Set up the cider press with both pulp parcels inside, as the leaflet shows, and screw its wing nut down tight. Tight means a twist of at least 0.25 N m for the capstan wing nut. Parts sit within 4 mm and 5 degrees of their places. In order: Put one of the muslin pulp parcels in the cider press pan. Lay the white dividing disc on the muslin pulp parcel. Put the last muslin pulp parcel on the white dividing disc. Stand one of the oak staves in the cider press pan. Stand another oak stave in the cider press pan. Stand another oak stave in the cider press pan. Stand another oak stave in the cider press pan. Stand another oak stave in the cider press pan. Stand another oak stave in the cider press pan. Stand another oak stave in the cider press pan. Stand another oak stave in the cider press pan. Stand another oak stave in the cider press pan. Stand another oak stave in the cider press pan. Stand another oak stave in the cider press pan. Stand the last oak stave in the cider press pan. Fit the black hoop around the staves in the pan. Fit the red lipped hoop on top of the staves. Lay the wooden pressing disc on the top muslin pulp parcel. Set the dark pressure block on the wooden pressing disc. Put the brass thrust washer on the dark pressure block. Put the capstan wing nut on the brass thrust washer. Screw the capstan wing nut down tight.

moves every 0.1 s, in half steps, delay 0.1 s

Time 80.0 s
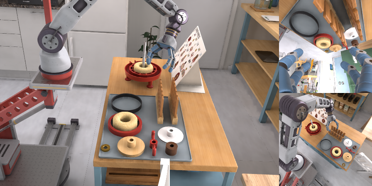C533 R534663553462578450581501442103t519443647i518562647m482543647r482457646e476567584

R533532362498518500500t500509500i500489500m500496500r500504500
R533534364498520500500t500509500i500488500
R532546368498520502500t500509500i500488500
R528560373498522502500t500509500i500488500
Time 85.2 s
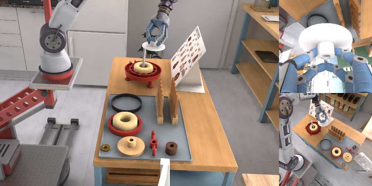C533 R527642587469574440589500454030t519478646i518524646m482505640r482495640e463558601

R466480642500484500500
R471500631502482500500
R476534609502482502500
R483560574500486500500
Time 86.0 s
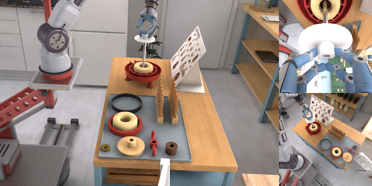C533 R518651626481574435596501473030t519478646i518524646m482505640r482495640e459562620

hold
hold
R502500500
R502504498
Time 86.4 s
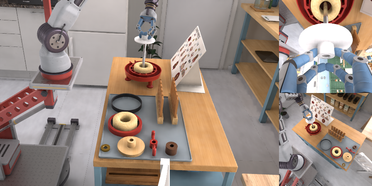C533 R518651626482574435596501474030t519478646i518524646m482505640r482495640e459562620

R505510497
R503512497502500500500
R502514498
R500512500
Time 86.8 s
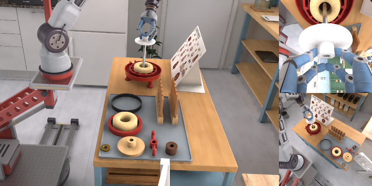C533 R519653625482574436596501474030t519478646i518524646m482505640r482495640e460562620

R500516500
R500528500
R500544500
R500562500
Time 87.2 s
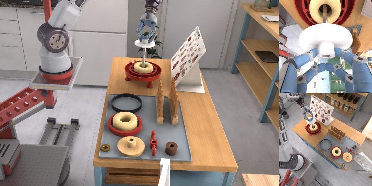C533 R519658625482574436596501474030t519478646i518524646m482505640r482495640e461563621

R500572500
R500582500
R500584500
R500584500
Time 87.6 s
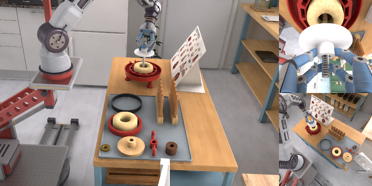C533 R519672625482574436596501474030t519478646i518524646m482505640r482495640e466568624

R500578500
R500568500
R500554500
R500536500
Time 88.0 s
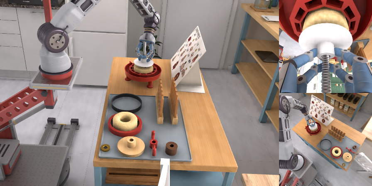C533 R519688625482574435596501474030t519478646i518524646m482505640r482495640e471576628

R500520500
R500508500
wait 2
Rt500519493i500473489m500486492r500514492
R500500500t501500500i500499500m500499500r500501500
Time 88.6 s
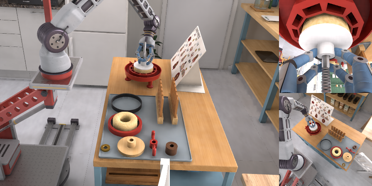C533 R519691625482574436596501474031t518477646i518524646m482505641r482494641e473578629

Rt500499500i500500501m500501500r500499500
Ri500501500
Rt500500499
R500496500i500499499
R500474500t500497500i500502500m500502500r500498500
R498446498t500492501i500507500m500513503r500487503
R497410487t500488501i500511500m500522505r500478505
